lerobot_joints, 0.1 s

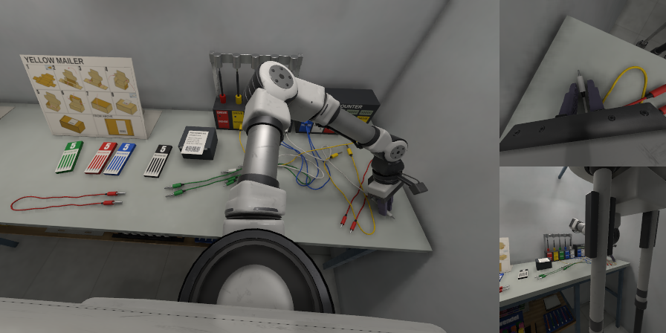R joints -3 105 114 103 49 46 -117, 514 -414 15, -39 -32 -86, -65 76 1, 19. Torso joints 603. Base. Head 4 54. Camera 243 5 584, 59 4 -81, 6 -100 0
{"j1.pos": -3.0, "j2.pos": 104.9, "j3.pos": 114.1, "j4.pos": 103.2, "j5.pos": 49.0, "j6.pos": 45.6, "j7.pos": -116.8, "grip.pos": 17, "t1.pos": 602.6, "forward.pos": 0.0, "left.pos": 0.0, "turn_left.pos": 0.0, "pan.pos": 3.6, "tilt.pos": 54.1}

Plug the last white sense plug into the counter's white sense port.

{"j1.pos": -3.0, "j2.pos": 104.9, "j3.pos": 114.1, "j4.pos": 103.2, "j5.pos": 49.0, "j6.pos": 45.6, "j7.pos": -116.8, "grip.pos": 0, "t1.pos": 602.5, "forward.pos": 0.2, "left.pos": -0.1, "turn_left.pos": 0.0, "pan.pos": 3.4, "tilt.pos": 54.0}
